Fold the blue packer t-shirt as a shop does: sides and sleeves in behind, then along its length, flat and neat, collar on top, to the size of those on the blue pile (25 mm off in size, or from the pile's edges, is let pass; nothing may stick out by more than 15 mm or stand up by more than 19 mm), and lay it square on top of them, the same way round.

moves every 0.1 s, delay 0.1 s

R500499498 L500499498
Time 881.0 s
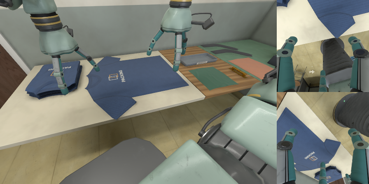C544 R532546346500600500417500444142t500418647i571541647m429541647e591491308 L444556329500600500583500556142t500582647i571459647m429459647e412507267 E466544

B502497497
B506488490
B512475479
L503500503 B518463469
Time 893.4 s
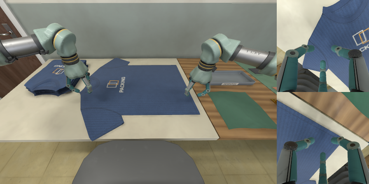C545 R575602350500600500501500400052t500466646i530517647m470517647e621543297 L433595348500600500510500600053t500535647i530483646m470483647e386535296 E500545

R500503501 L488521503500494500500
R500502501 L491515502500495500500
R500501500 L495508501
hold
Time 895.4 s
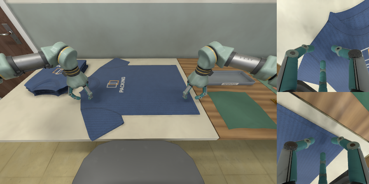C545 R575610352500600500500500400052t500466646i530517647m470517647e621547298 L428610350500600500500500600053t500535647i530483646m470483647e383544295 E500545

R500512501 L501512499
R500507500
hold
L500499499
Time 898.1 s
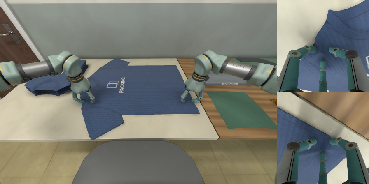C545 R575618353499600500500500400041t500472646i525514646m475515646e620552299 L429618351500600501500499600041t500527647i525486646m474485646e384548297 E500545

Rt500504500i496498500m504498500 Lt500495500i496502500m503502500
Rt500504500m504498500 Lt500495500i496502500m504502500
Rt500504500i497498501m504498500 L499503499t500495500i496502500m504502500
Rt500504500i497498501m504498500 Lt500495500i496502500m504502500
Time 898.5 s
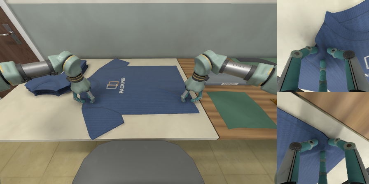C545 R575618353499600500500500400033t500477646i521512646m477513647e620552299 L429618351501600500500500600033t500521647i521488646m475486646e384548297 E500545

R501502498t500504500i497498501m505497500 L499502498t500495500i496502500m504502500
Rt500505500i496498500 Lt500495500i496502500m504502500
R501503499t500505500i496498500m505497500 L499503498t500495500i496502500m504502500
Rt500505500i496498500m506498499 Lt500495500i496502500m505502500
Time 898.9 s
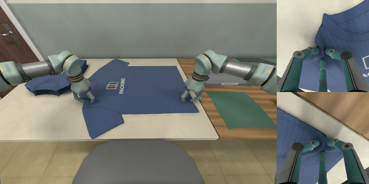C545 R575618353499600500500500400025t500481647i518510646m480511647e620552299 L429618350501600500500500600025t500516647i517490646m477487647e384548297 E500545

Rt500505500i496498500m506498499 Lt500495500i496502500m505502500
Rt500505500i496498500m501500499 Lt500495500i496503500m501500500
R501502499t500505500 Lt500494500i496503500
Rt500505500i497498501m500501500 L498503499t500494500i495503500
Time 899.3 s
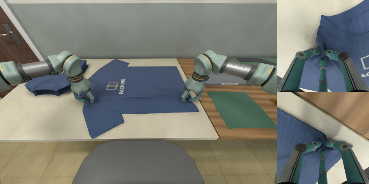C545 R575618353499600500500500400016t500487647i513508646m482510647e620552299 L429618351501600500500500600017t500510647i513492647m479488647e384548297 E500545

R501503498t500505500i497498501 Lt500499500i495503500
R500503498t500505500i497498500 L499503498i494504499
R500503498t500505500i496497500 L499503498t500492496i492506495m508505497
Rt500501500i496497500m501500500 Lt500482490i481512486m520511490
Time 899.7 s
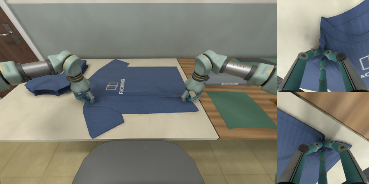C545 R575618353499600500500500400012t500492647i510506647m481511647e620552299 L429617351500600501500499600014t500509648i510493648m478487647e384548297 E500545

Rt500500499i497498500 Lt500474483i472517476m530517481
R500503498t500512494i488492492m513492494 Lt500474482i470520473m527515481
Rt500521487i477486482m525486485 Li471521474m520512485
Rt500528481i470482473m532482477
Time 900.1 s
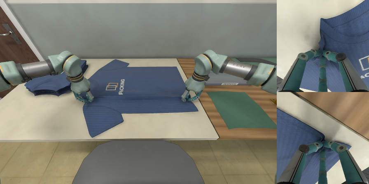C545 R575618353499600500500500400010t500492647i509506647m482510647e620552299 L429618351500600501500499600004t500505646i508491647m489493642e384548297 E500545

Rt500526482m526485480 L499503498
Ri471481475m525486482
Rt500525483
R501503498 L499502498
hold
L499503498
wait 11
L499502498
hold
L499503498
hold
hold
hold
hold
R501500498 L500499498
R501495498 L500495498
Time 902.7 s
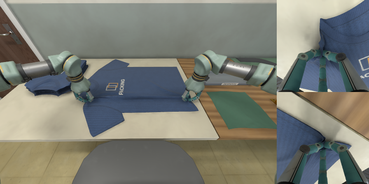C545 R575618353499600500500500400004t500495646i507507646m488507644e620552299 L429618351500600501500499600004t500505646i508491647m489493642e384548297 E500545

R500489498 L500489498
R500482498 L500482498
R499475497500500499500 L501475497
R499471496 L501471496
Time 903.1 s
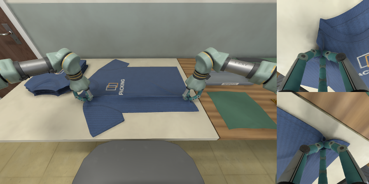C545 R574614352499600500500500400004t500495646i507507646m488507644e620550298 L429614350500600500500500600004t500505646i508491647m489493642e384547296 E500545

R499469496 L501469497
R499469496 L501469496
R500468495501500500500 L501469496
R500469494502500500500 L501468495502500501500
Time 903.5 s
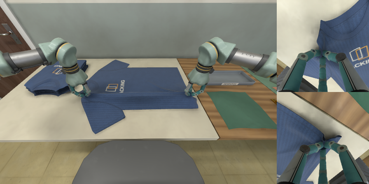C545 R574604351500600500500500400004t500495646i507507646m488507644e620545298 L429604349500600500500500600004t500505646i508491647m489493642e384541295 E500545

R500469493503500500500 L500469495503500501500
R500470493503500500500 L500469494503500500500
R500469493503500500500 L500470494503500500500
R500470492503500500500 L500470493503500500500
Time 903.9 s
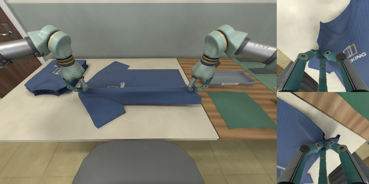C545 R574592349500600504500504400004t500495646i507507646m488507644e622538295 L430592347500600504500496600004t500505646i508491647m489493642e383534292 E500545

R499470491503500500500 L500470493503500500500
R500471490503500500500 L500470492503500500500
R500471490503500499500 L500471492503500500500
R500471490503500499500 L500472491503500500500
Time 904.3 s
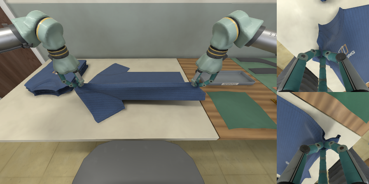C545 R574583346500600507500507400004t500495646i507507646m488507644e623534293 L430583345500600507500493600004t500505646i508491647m489493642e382531290 E500545

R500472490503500500500 L500472491503500500500
R500473489503500500500 L500473491503500500500
R500476489503500500500 L500476491503500500500
R500479491 L500479492503500500500
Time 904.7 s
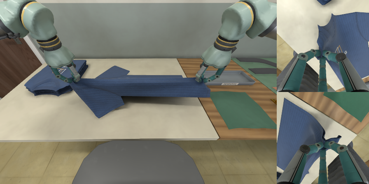C545 R574573343500599511499511401004t500495646i507507646m488507644e624529290 L430573343500599511500489599004t500505646i508491647m490493642e381526287 E500545

R500484493502500500500 L500484493
R500489494 L500488495
R500493496 L500493497
hold
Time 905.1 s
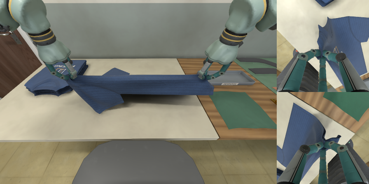C545 R574568341500599513499513401004t500495646i507507646m488507644e625527288 L430568341500599513500487599004t500505646i508491647m490493642e380524285 E500545

hold
hold
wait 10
R501496498 L500496498501500500500
R501493497501500500500 L500493497502500500500
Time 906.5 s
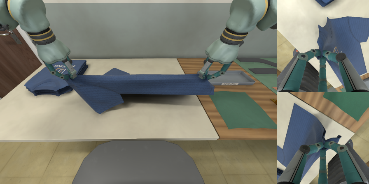C545 R574568341500599513499513401004t500495646i507507646m488507644e625526288 L430568341500599513500487599003t500505646i508491647m490493642e380523285 E500545

R500489496502500500500 L500489495
R500487494503499500500 L500486494503500500500
R500483493503499500500 L500483494503500500500
R500481492504500500500 L500481493504500500500
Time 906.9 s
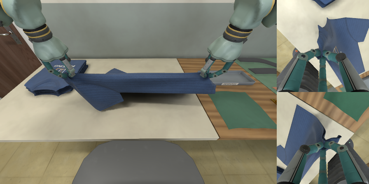C545 R574565340500599516500516401004t500495646i507507646m488507644e625525287 L430564340500599516500484599003t500505646i508491647m490493642e380522284 E500545

R500478491504500500500 L500478492504500500500
R500475490505500500500 L500475490505500500500
R500472489505500500500 L500472489505500500500
R500471487506500500500 L500471487506500500500
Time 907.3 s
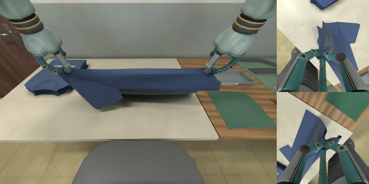C545 R574557337500598521500521402004t500495646i507507646m488507644e626522284 L430557337500598521500479598003t500505646i508491647m490493642e379519281 E500545

R500470487506500500500 L500470487506500500500
R500470486506499500500 L500470486506500500500
R500470486506499500500 L500470486506500500500
R500470486505500500500 L500470485506500500500
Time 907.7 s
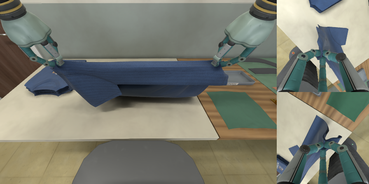C545 R574547333500596528500528404004t500495646i507507646m488507644e626518280 L430547333500596528500472596003t500505646i508491647m490493642e378515277 E500545

R500470485505500500500 L500470485505500500500
R500470484505500500500 L500470485505500500500
R500470484505500500500 L500470485505500500500
R500470483505500500500 L500470484505500500500
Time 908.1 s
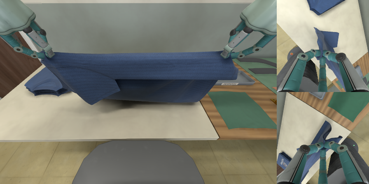C545 R574537329500594534500534406004t500495646i507507646m488507644e627513276 L430536329500594534500466594003t500505646i508491647m490493642e378511272 E500545

R500470483505500500500 L500470483505500500500
R500470482505500500500 L499470482505500500500
R500471482505500500500 L500470482505500500500
R500471482505500500500 L500471481505500500500
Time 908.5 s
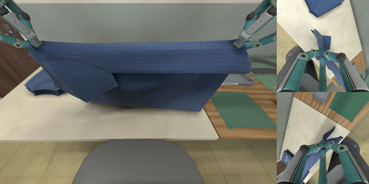C545 R574526323500592540500540408004t500495646i507507646m488507644e627509271 L430526323500592540500460592003t500505646i508491647m490493642e378507268 E500545

R500472481505500500500 L500472481505500500500
R500472481505500500500 L500472480505500500500
R500473480505500500500 L500473480505500500500
R500474479505500500500 L500474479505500500500
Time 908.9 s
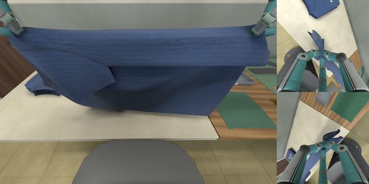C545 R574516317500589545500545411004t500495646i507507646m488507644e626504266 L430516317500589546500454589003t500505646i508491647m490493642e379503263 E500545

R500475478506500499500 L499475479506500500500
R500476478506500499500 L499476478506500500500
R500477477506500500500 L499477477506499500500
R500478476506500500500 L500478476505499500500m519512486
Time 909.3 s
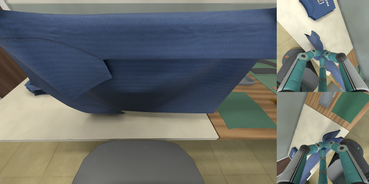C545 R574508310500586552501552414003t500495646i507507646m488507644e626500261 L430508310500585552500448585003t500505646i508491647m490493642e379500257 E500545

R500479475506500500500 L500479475506500500500
R501480475506500500500 L500479475506500500500
R500481475505500500500 L500481475506500500500
R500483476505500500500 L500483476505500500500
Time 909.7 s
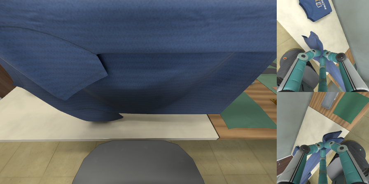C545 R574500301500581558500558419003t500495646i507507646m488507644e626497253 L430500301500581559500441581003t500505646i508491647m490493642e379497250 E500545

R500485478504500500500 L500485478504500501500
R500487480504500500500 L500487480504500501500
R500489482504500500500 L500489482503500500500
R500491485503500500500 L500491484503500500500
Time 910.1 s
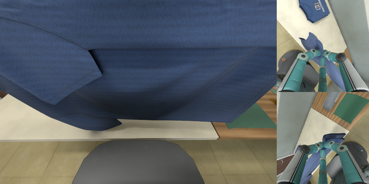C545 R574496295500579562500562421003t500495646i507507646m488507644e625495249 L430496295499578562500438578003t500505646i508491647m490493642e379495246 E500545

R500492488502500500500 L499493487502500500500
R500494491502500500500 L499494491502500500500
R500496494 L500496494
hold
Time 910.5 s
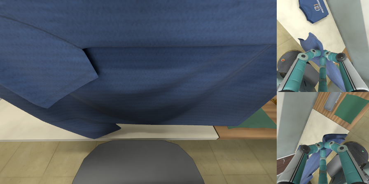C545 R573493291500577564501564423003t500495646i507507646m488507644e625494246 L430493291500576564500436576003t500505646i508491647m490493642e379495242 E500545

R501498498
hold
hold
hold
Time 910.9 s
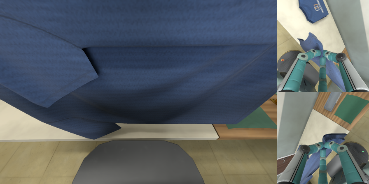C545 R574493291500577564501564423003t500495646i507507646m488507644e625494245 L430493291500576564500436576003t500505646i508491647m490493642e379495242 E500545

hold
hold
hold
L499499498
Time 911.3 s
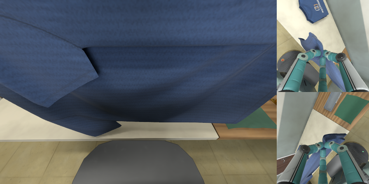C545 R574493291500577564501564423003t500495646i507507646m488507644e625494245 L430493291500576564500436576003t500505646i508491647m490493642e379495242 E500545

hold
hold
hold
hold
hold
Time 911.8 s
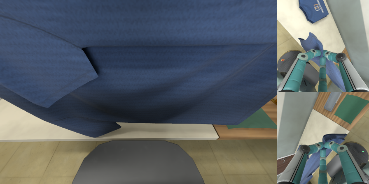C545 R574493291500577564501564423003t500495646i507507646m488507644e625494245 L430493290500577564500436577003t500505646i508491647m490493642e379495242 E500545

hold
hold
R500499497 L500499498
R500499495499500500500 L501499496
R501500493 L501499494499500500500
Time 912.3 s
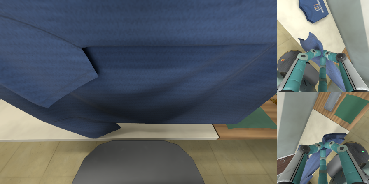C545 R574493291500577564501564423003t500495646i507507646m488507644e625494245 L430493290500577564500436577003t500505646i508491647m490493642e379495242 E500545

R501500491498500500500 L501499492498500500500
R501502491498500500500 L502501491498500500500
R501503491497501500500 L502502491498500500500e500500504
R501505492 L501505493498500500500
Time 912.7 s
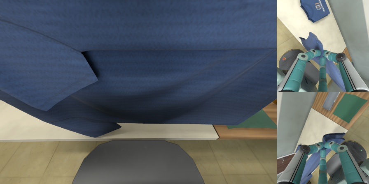C545 R574494288500578562500562422003t500495646i507507646m488507644e626494244 L431494288500578563500437578003t500505646i508491647m490493642e379495242 E500545

R501507494498500500500 L500507495497500500500
R500511497 L500512497
R500516500 L501516499
R500521501 L500521501501500500500
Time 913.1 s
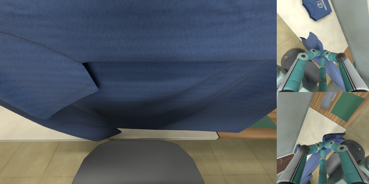C545 R574498287500580561500561420003t500495646i507507646m488507644e626495244 L431498287500580561500439580003t500505646i508491647m490493642e379496244 E500545

R501525502501500500500 L500524502
R500526502 L499526502
R500526503 L500526503
R500524504 L500524504501500500500
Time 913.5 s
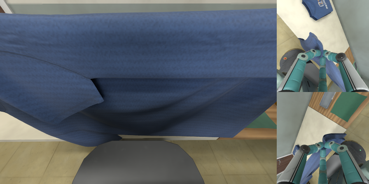C545 R574508288500579561500561421003t500495646i507507646m488507644e631502248 L431508288500579561500439579003t500505646i508491647m490493642e375502248 E500545

R501522505 L500522505
R501520508 L500520508
R500520511 L500520511
R500519515 L500519515
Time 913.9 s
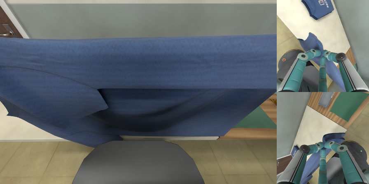C545 R574515290500579561500561421003t500495646i507507646m488507644e632505251 L431515290500578562500438578003t500505646i508491647m490493642e373506250 E500545

R500519518 L500519518
R500518520 L500518520
R500518521 L500518521
R500517522 L500517522
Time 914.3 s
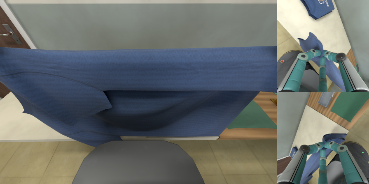C545 R574523298500579561500561421003t500495646i507507646m488507644e634511256 L431523298500579562500438579003t500505646i508491647m490493642e371511255 E500545

R501517523 L500517523
R501517523 L500517523
R500517523 L500517523
R500517522 L500517522
